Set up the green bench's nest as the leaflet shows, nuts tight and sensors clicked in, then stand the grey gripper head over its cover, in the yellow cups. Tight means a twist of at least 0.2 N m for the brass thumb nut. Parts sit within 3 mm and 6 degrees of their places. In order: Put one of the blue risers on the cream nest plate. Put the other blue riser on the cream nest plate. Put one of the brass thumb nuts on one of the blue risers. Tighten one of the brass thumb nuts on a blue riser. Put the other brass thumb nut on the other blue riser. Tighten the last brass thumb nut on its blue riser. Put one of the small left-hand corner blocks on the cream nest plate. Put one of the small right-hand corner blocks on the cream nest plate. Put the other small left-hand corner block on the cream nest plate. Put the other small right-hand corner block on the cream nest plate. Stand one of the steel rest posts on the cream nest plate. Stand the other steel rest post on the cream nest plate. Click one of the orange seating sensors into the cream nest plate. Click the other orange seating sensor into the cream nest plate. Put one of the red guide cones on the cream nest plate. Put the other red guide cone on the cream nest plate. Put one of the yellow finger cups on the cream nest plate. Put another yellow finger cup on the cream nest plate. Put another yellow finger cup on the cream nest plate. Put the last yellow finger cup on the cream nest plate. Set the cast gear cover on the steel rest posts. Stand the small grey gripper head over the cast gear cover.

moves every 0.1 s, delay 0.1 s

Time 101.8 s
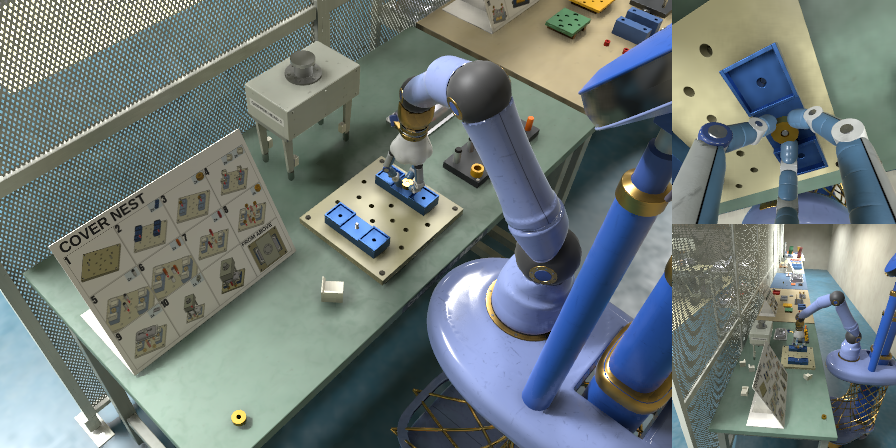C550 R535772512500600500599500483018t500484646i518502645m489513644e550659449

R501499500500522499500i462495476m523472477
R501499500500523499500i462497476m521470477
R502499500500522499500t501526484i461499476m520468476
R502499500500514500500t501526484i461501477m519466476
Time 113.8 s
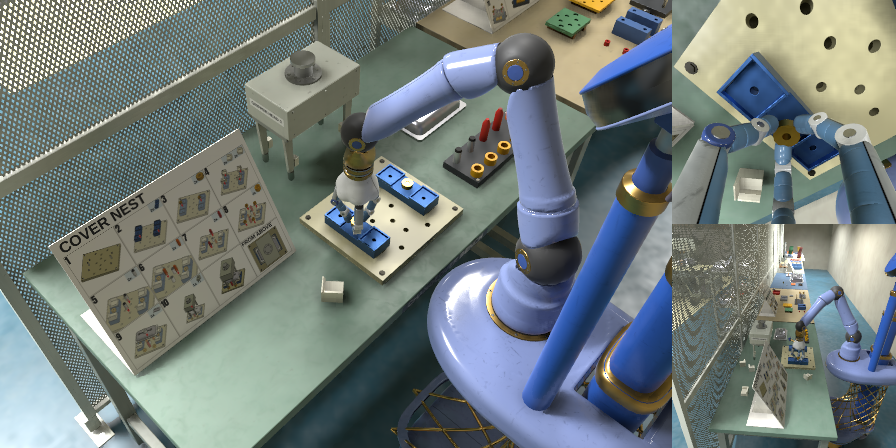C550 R505770481499600500591501458019t500485646i515511646m482509646e568657464

R500501499
Rt500516492i478487487m524488486
Rt500517490i477487485m525488484
R500501499499502500500t500519489i475485483m527487483
R500501500500512501500
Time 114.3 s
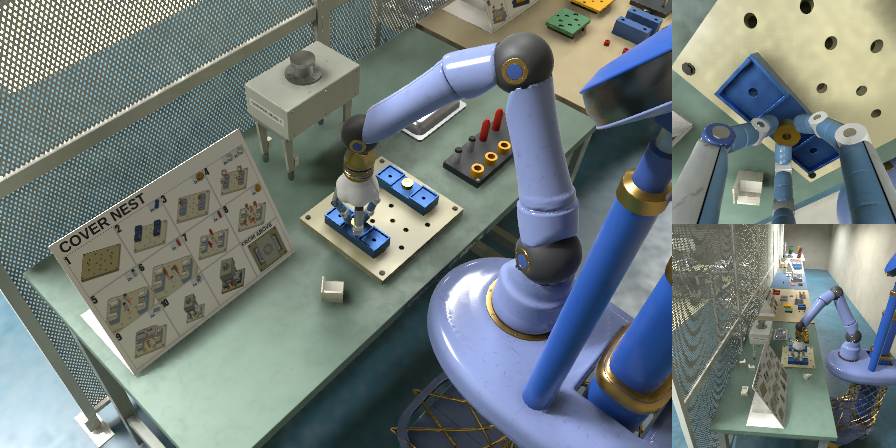C550 R505771481498600500591502458019t500485646i516510646m483509646e568658465

R500500500500526500500
R501500500500541500500
R501501500500551500500i473489483
R502500500500556500500i471491483m523482484
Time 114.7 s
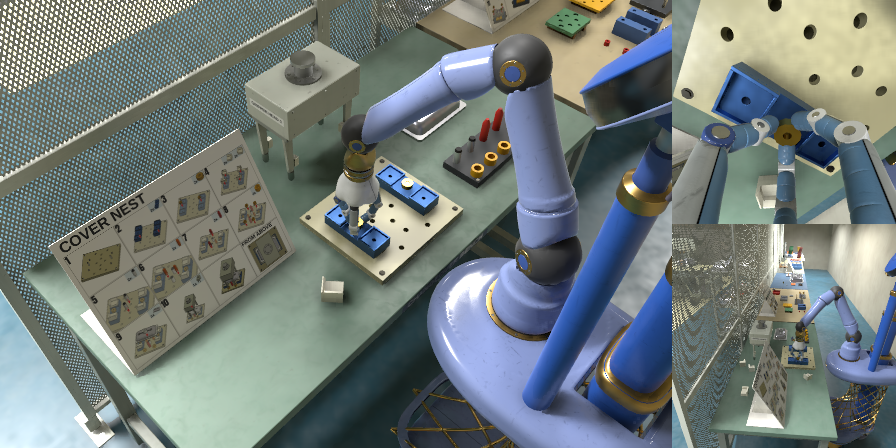C550 R505771481498600500577501436019t500486646i517507646m485512645e567657463

R502500500500558500500
R502500499501558500500
R502500499501557500500i471492483m523482484
R502500498500558500500
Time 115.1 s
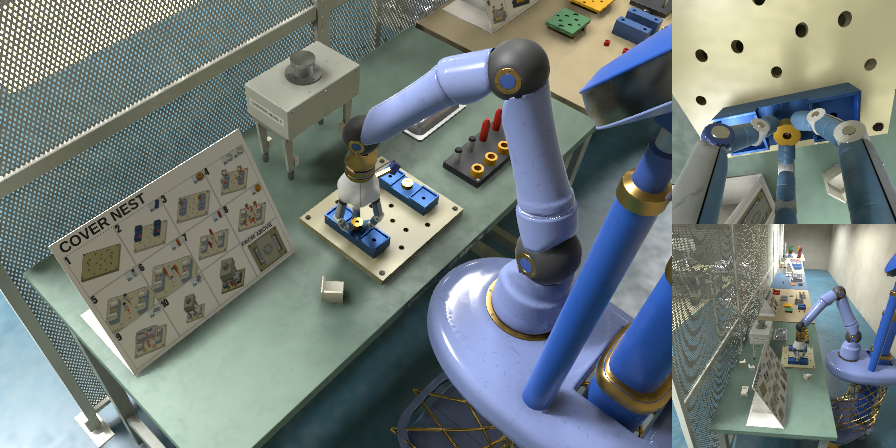C550 R506771482499600502497502400018t500485646i517506646m485512645e564655458

R502500498500557500500
R501501498500558500500i471493483m524482483
R501501498500557500500
R500500498500557500500
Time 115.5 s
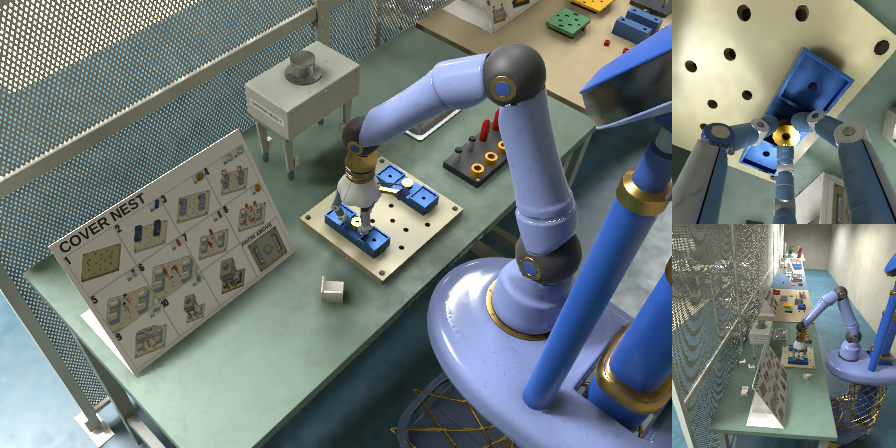C550 R506771481500600502424502435018t500485646i516508645m484511646e562654453

R500500498500557499500
R499500498500558500500
R499500498500557500500i474490484m526484483
R499500498500558500500
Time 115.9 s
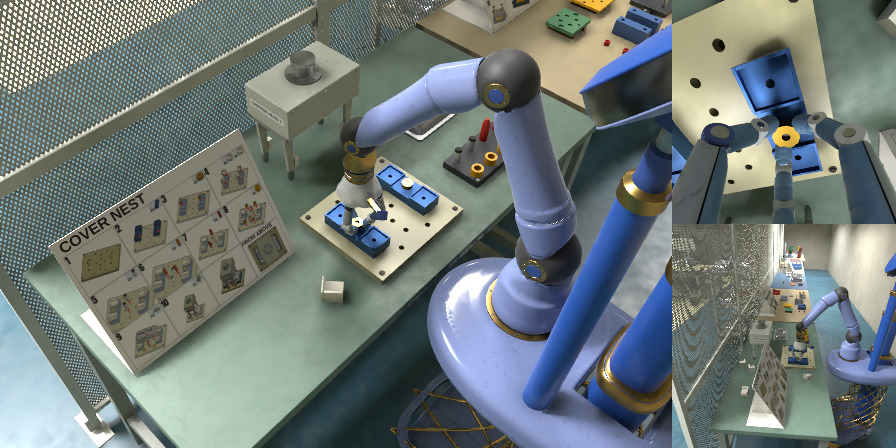C550 R506771480502600501400502502019t500485646i515509645m482510646e559654450

R499501499500558500500
R499501499500557500500
R498500499500558500500
R498500500500557500500
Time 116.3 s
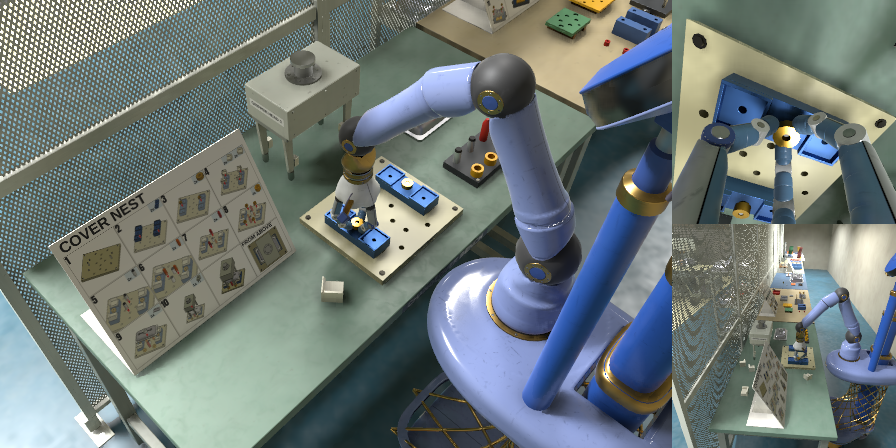C550 R506771480502600500443501582019t500486646i514510645m482510646e557655447

R499501500500558500500t500518490m527485482
R499501500500558500500
R499501500500558500500
R499501500500558500500
